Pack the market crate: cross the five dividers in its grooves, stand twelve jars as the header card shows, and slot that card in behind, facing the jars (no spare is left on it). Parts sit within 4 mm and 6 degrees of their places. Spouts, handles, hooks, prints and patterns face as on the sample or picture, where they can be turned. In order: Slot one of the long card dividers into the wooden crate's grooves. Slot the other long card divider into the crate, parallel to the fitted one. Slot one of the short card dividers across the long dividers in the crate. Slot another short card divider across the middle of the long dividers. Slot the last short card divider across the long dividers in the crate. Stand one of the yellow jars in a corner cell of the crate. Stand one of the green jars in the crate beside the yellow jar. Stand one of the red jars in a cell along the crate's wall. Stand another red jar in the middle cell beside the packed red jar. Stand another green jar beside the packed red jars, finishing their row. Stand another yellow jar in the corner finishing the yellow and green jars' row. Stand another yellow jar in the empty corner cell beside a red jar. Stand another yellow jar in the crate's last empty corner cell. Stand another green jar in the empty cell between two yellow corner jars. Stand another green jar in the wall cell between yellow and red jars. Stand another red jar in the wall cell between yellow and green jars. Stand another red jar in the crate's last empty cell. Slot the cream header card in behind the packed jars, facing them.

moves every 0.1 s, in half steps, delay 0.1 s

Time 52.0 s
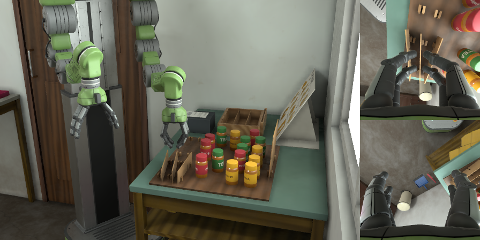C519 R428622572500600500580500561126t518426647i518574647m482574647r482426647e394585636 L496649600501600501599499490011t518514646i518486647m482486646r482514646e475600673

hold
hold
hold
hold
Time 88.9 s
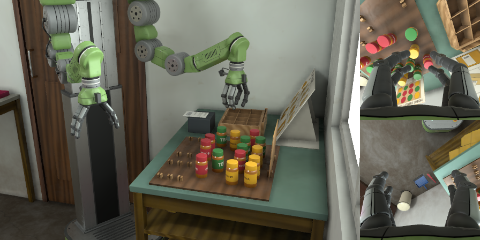C519 R429622572500600500580500561126t518426647i518574647m482574647r482426647e394585636 L560627648500600501576500565039t518528646i518472647m482472646r482528646e500591690

L494498479
L498498496
hold
L499498502500500500500
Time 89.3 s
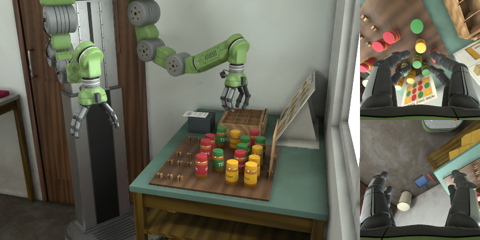C519 R429622572500600500580500561126t518426647i518574647m482574647r482426647e394585636 L559627641500600500581500558039t518528646i518472647m482472646r482528646e501590686

L499498502
hold
L498500503
L498510503
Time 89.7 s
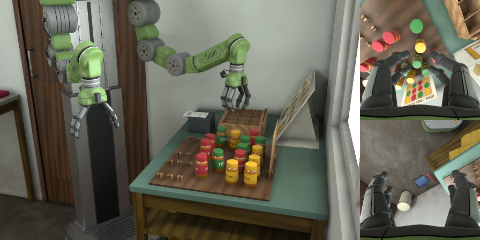C519 R429622572500600500580500560126t518426647i518574647m482574647r482426647e394585636 L559627641500600500581500558039t518528646i518472647m482472646r482528646e502590686

L499526502e498512503
L499552502500498500500e494524506
L499576502
L500590500500498500500
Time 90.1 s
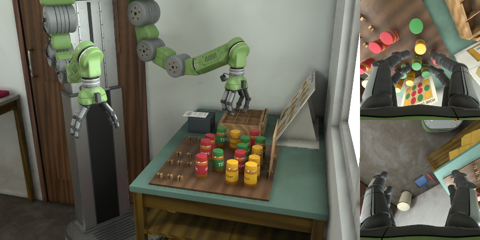C519 R429622572500600500580500560126t518426647i518574647m482574647r482426647e394585636 L559633641500600500581500558039t518528646i518472647m482472646r482528646e501593687

L503584499498498499500
L501572503
L498552503t500498500i500503499m500502500r500498500
L497530501t500492500i500509499m500508500r500492500
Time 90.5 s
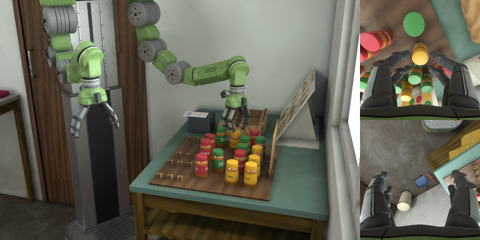C519 R429622572500600500580500560126t518426647i518574647m482574647r482426647e394585636 L559650641499600501580500559039t518528646i518472647m482472646r482528646e500601688

L497516501t500489500i500512500m500511500r500489500
L499506502t500489500i500511500m500511500r500489500
L499504502t500499499i500502499m500503499r500497499
Lt500496498i500508497m500507497r500493497
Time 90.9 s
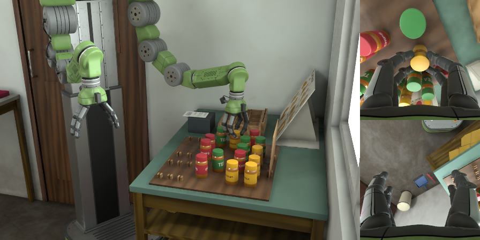C519 R429622572500600500580500560126t518426647i518574647m482574647r482426647e394585636 L559655641500600500580500559022t519519647i518481647m482481647r482519647e499602688

Lt500491496i500515494m500514494r500486494
Lt500489495i500517493m500516493r500483493
Lm500515494r500484494
Lt500492497i500513495m500511496r500488496
Lt499495499i500509497m500508498r500491497
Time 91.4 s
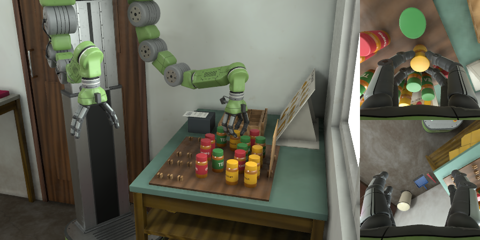C519 R429622572500600500580500560126t518426647i518574647m482574647r482426647e394585636 L559655641500600500580500559019t519518645i518483645m482483645r482518645e499602688

hold
hold
L499486502t500494498m500509497
L499468502
L499436502
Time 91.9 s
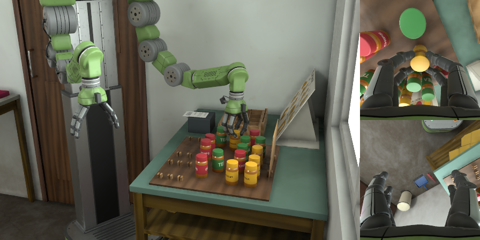C519 R429622572500600500580500560126t518426647i518574647m482574647r482426647e394585636 L559655641500600500580500559020t518518646i518482646m482482645r482518645e499602688

L498412506
L499406519500496500500t500492497i500512496m500511496r500489496
L503416538500490500500t500491496i500514494m500513495r500487495
L507434565502484501500t499490496i500516494m500514494r500485494
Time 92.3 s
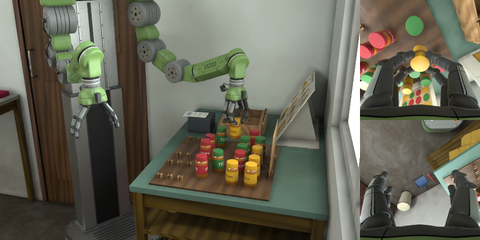C519 R429622572500600500580500560126t518426647i518574647m482574647r482426647e394585636 L560639643500600500580500560020t519518645i518482646m482482645r482518645e500597688

L511452589502482501500
L512474604502482501500m500514495
L513488610500482500500
L512496611500480500500
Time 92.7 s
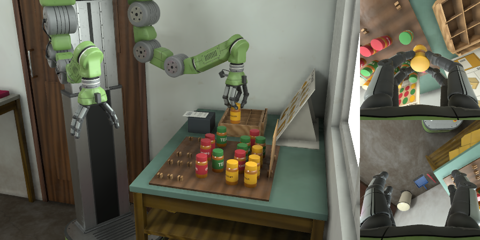C519 R429622572500600500580500561126t518426647i518574647m482574647r482426647e394585636 L561629659500600500572500569019t519517645i518483645m482483645r482518645e499593696

L512498611502480501500
L512500611502480501500
L511500610502480501500
L511500610502482501500
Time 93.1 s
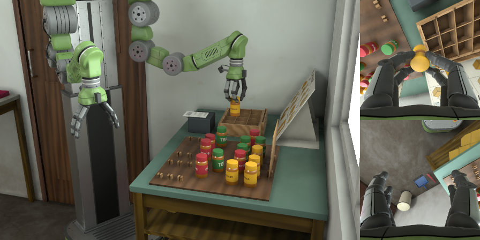C519 R429622572500600500580500560126t518426647i518574647m482574647r482426647e394585636 L564629682500600499562500578019t519517645i518483645m482483645r482518645e496594706

L512500609503482499500
L512504609503480499500
L512508609500480500500
L513512607500482500500
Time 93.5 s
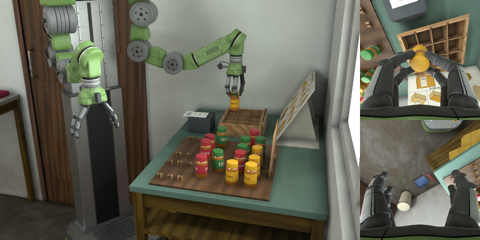C519 R429622572500600500580500560126t518426647i518574647m482574647r482426647e395585636 L567630707500600500549500587019t519517645i518483645m482483645r482518645e495594715

L513514607501482498500
L509520602503482499500
L508524592503480499500
L506522567500480500500
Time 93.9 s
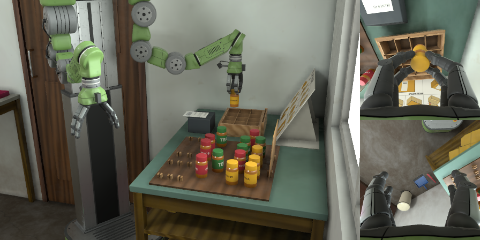C519 R429622572500600500580500561126t518426647i518574647m482574647r482426647e394585636 L569633726500600500539500592019t519517645i518483645m482483645r482518645e497596720

L503514543501482498500
L499506519
hold
L497498501
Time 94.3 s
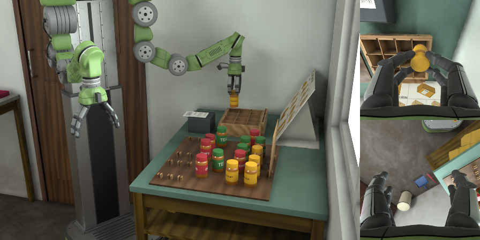C519 R429622572500600500580500561126t518426647i518574647m482574647r482426647e395585636 L570637737500600500528500596019t519517645i518483645m482483645r482518645e498599724

hold
L497498501500498500500
L497508501
L497522501500500500500
